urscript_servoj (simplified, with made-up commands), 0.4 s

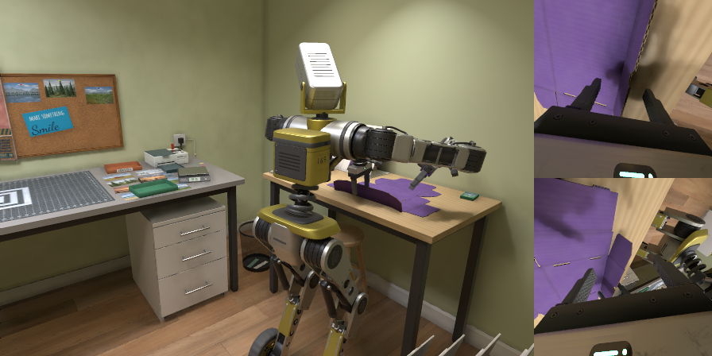R joints 78 42 -82 75 119 -102 109, 421 -192 109, -53 38 -76, -84 -37 40, 100. L joints 79 23 -93 108 68 -84 -11, 401 30 46, 17 -3 -99, -98 13 -17, 74. Torso joints 356. Base. Camera -928 -712 531, 67 68 -29, 71 -70 1
right: servoj([1.3545, 0.7399, -1.4244, 1.3141, 2.0844, -1.7868, 1.9111])
right: rq_move(23)
left: servoj([1.3744, 0.4009, -1.6204, 1.8892, 1.1916, -1.4723, -0.1882])
left: rq_move(83)
set_torso([0.356])
set_base([0.000, 0.000, 0.0000])

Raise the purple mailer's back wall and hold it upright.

left: rq_move(233)
set_base([0.000, 0.000, -0.0003])
